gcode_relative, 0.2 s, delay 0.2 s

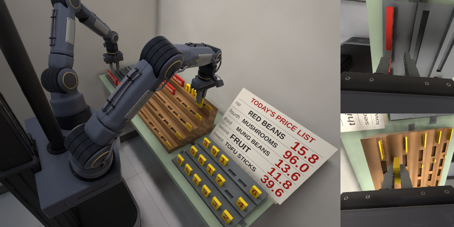R 578 -135 181, 0 0 -100, -100 -2 0, 11. L 399 484 58, 0 -1 -100, 100 1 0, 27. Base. Camera 26 -630 737, 45 59 -67, 83 -55 8

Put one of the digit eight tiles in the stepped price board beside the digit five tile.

T1 G91 G1 X9.0 Y-0.7 Z0.3 A0.0 B0.0 C0.0 S0.2
T2 G91 G1 X-5.2 Y9.0 Z-1.5
